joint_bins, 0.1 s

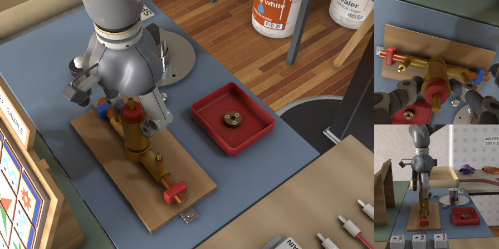R joints -9 46 -29 78 3 73 36, 703 -97 957, 0 0 -100, 18 -98 0, 36, tips 0 -32 175, 30 95 177, 0 28 177, -30 95 176. Torso joints 756. Camera 890 298 1515, -36 -47 -80, -80 60 0

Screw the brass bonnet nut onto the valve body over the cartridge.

122 131 118 128 136 131 165 36 128 128 128 128 128 128 128 128 128 128 128 128 128
